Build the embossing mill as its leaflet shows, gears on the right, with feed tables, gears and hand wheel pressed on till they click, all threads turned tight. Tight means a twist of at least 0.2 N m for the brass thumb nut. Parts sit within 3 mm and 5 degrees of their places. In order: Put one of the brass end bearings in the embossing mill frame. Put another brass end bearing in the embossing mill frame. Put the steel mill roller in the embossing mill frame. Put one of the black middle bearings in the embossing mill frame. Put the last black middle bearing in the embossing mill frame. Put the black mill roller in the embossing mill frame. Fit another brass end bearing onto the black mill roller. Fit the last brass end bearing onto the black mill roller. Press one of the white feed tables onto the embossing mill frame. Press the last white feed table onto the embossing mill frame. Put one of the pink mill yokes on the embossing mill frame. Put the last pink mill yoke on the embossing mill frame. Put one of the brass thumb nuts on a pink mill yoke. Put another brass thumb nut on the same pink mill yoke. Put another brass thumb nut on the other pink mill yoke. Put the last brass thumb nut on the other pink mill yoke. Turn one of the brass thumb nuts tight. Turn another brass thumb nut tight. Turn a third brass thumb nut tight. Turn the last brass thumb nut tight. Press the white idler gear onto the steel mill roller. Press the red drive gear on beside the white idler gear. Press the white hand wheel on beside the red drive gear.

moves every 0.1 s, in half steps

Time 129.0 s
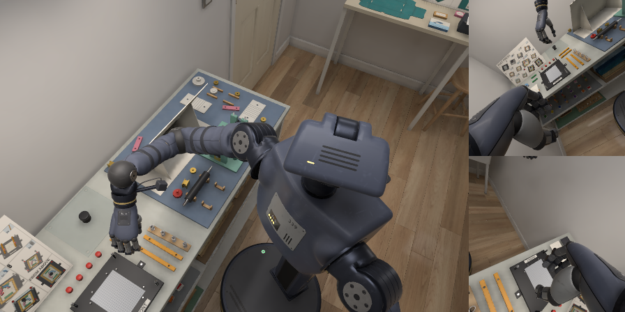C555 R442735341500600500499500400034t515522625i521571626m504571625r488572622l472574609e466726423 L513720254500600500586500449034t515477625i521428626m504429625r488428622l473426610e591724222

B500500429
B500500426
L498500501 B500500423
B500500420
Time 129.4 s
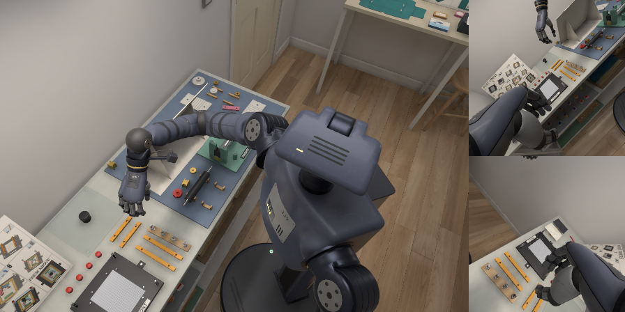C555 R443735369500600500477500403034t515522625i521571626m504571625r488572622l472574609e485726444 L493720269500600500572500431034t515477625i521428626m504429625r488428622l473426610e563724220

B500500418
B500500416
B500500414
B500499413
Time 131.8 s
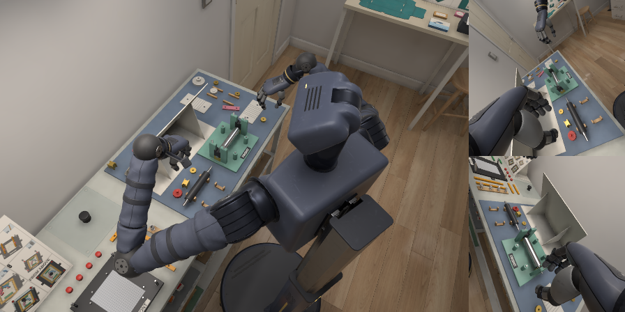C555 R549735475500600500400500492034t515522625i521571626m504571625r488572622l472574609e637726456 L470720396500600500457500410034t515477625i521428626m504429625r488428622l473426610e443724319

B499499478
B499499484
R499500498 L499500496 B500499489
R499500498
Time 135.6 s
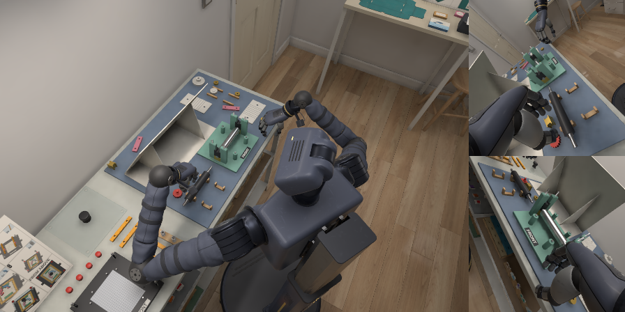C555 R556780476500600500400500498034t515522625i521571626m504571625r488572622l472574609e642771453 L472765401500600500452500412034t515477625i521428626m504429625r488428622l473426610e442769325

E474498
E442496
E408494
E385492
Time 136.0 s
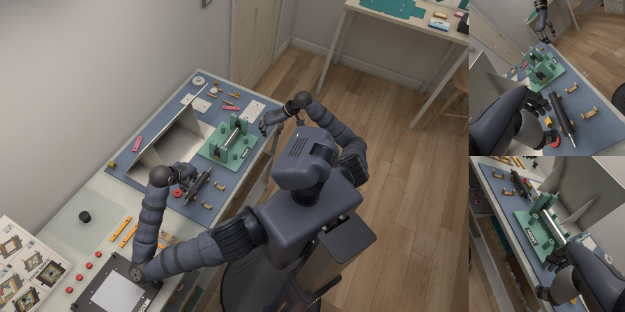C555 R556780476500600500400500498034t515522625i521571626m504571625r488572622l472574609e642771453 L472765401500600500452500412034t515477625i521428626m504429625r488428622l473426610e442769325

E379492
E391493
E419495
hold
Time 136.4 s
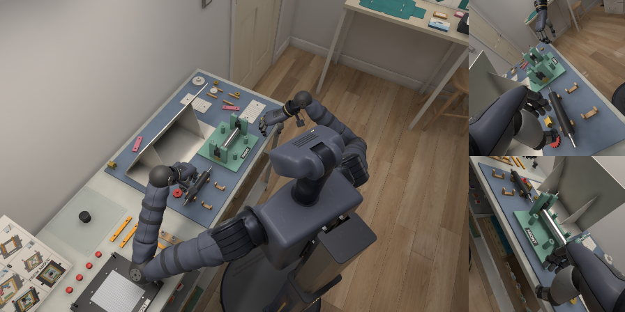C555 R556780476500600500400500498034t515522625i521571626m504571625r488572622l472574609e642771453 L472765401500600500452500412034t515477625i521428626m504429625r488428622l473426610e442769325

hold
hold
hold
hold
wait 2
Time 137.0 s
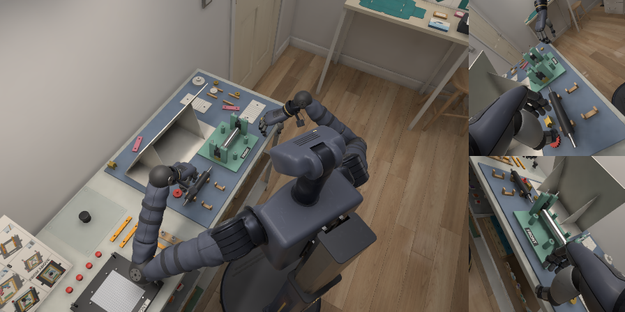C555 R556780476500600500400500498034t515522625i521571626m504571625r488572622l472574609e642771453 L472765401500600500452500412034t515477625i521428626m504429625r488428622l473426610e442769325

R490496485500502500500t500496500i500504500m500504500r500503500l500504500 L504484509
R477490468500506500500 L508464523
R462482449500510500500r500503500 L514442540e470452566
R451476433500512500500 L519426552e464428576
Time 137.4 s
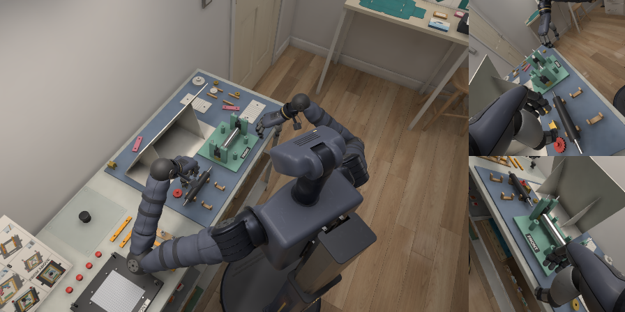C555 R551777470500600500400500502041t515519625i521575626m504575626r488575622l472577609e638772454 L474758406500600500452500412034t515477625i521428626m504429625r488428622l473426610e438764334

R443474422500514500500 L520414557e470422589
R441472418500516500500 L521410560e482422593
R438474419500516500500 L523408561e488416585
R435474420499516502500e410492525 L521408560e494410575
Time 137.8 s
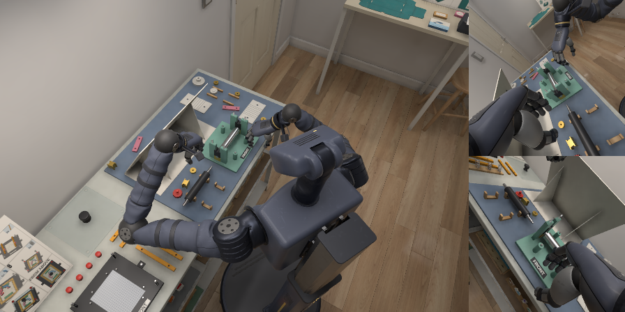C555 R539772453501600500401501513042t515518625i521575626m504575626r488576622l472578609e623774458 L478739419499600500452499412034t515477625i521428626m504429625r488428622l473426610e434746353

R430478421499516502500e410476529 L521412556e505420572
R426484424500516500500e408460533 L521418553e510426563
R421490428500516500500e404450531 L516438541e510436540
R418496433499516502500e401452520 L509458528e506456522
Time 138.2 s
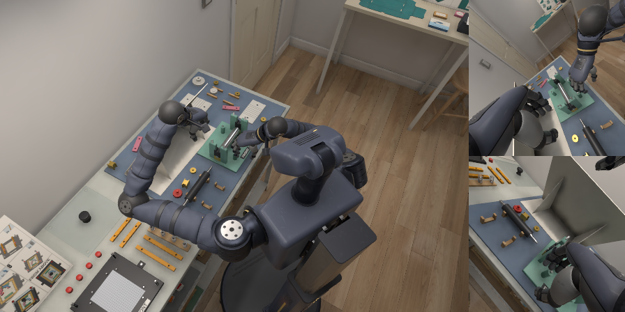C555 R523769437501600500403501525042t515518625i521575626m504575626r488576622l472578609e602767465 L483722430499600500452499412034t515477625i521428626m504429625r488428622l473426610e435730366

R413502439499516502500e398460506 L505480512
R410508444499516502500e396474489 L501494503
R406514451499516502500e404464487
R405520457500516500500e412446489
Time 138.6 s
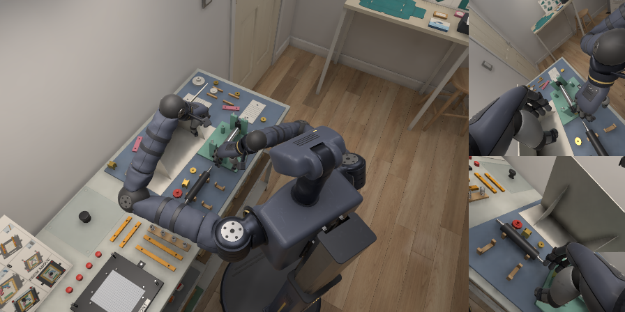C555 R504770424501600500407501536042t515518625i521575626m504575626r488576622l472578609e580759464 L483720432500600500452500412034t515477625i521428626m504429625r488428622l473426610e436727368

R403522464502516501500e417436488
R405526465501516503500e421460473
R413532467499514502500e429488462
R426538472499512502500e445496464
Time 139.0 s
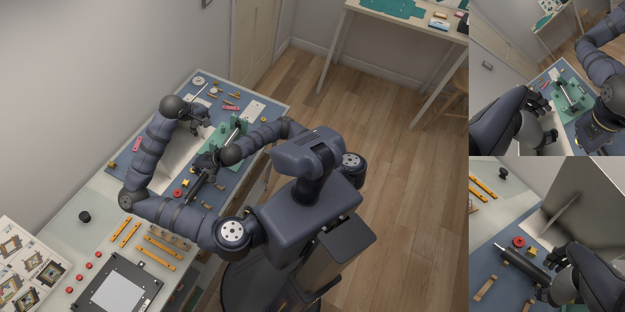C555 R484776417501600500412501547042t515518625i521575626m504575626r488576622l472578609e563750458 L483720431500600500452500412034t515477625i521428626m504429625r488428622l473426610e436727367

R456538484e470488483
R484536496e493484501
R499522502e503490506
hold
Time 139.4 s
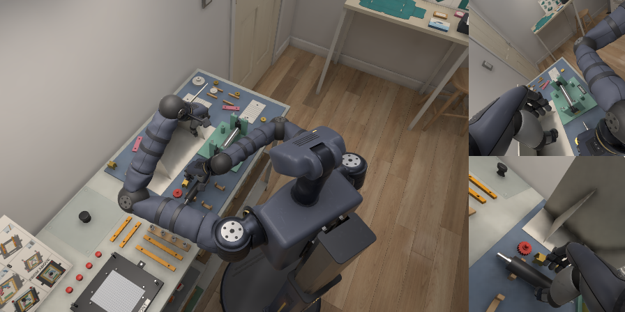C555 R478783415500600500413500549042t515518625i521575626m504575626r488576622l472578609e559747456 L483720432500600500452500412034t515477625i521428626m504429625r488428622l473426610e436728367

hold
hold
R501510498e502498501
R501522498e503500502
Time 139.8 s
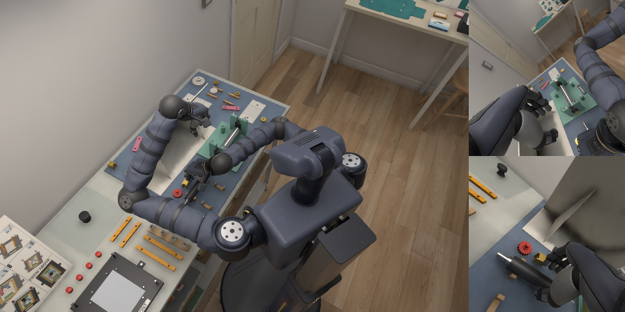C555 R478784414500600500413500549042t515518625i521575626m504575626r488576622l472578609e559747457 L483720431500600500452500412034t515477625i521428626m504429625r488428622l473426610e436727367

R502530501e503502502
R500534500
R500530500500502500500
R500522500
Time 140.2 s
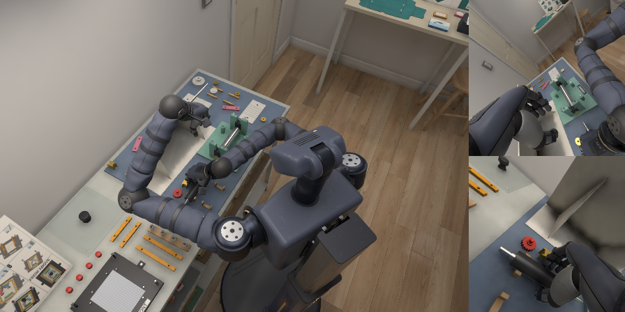C555 R478790415500600500413500550042t515518625i521575626m504575625r488576622l472578609e560749457 L483720432500600500452500412034t515477625i521428626m504429625r488428622l473426610e436727367

R501514498
R500506500
hold
hold
Rt500506500i500495500m500496500r500495500l500496500
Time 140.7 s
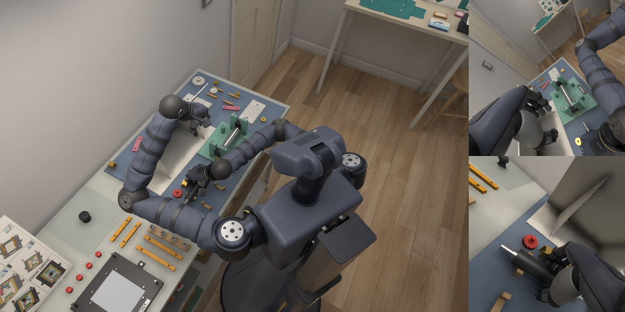C555 R478792415500600500413500550042t515518625i521575626m504575625r488576622l472578609e560750456 L483720432500600500452500412034t515477625i521428626m504429625r488428622l473426610e436727367

Rt500507500i500494500m500495500l500495500
Ri500494500m500495500r500495500
Rt500506500i500494500m500495500r500495500l500495500
Rt500505500i500494500m500495500r500495500l500495500
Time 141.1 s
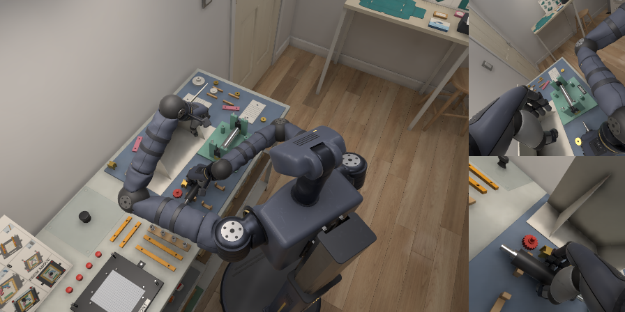C555 R478792415500600500413500550028t515525625i521568626m504569625r488570622l472572609e560750456 L483720432500600500452500412034t515477625i521428626m504429625r488428622l473426610e436727367

Rt500501500i500494500m500495500r500495500l500495500
Rt500507498i500496499m500498499r500498499l501493500
Rt502521494i500490497m500496498r500497499
Rt503534487i499485494m500494497r500496499l501498500
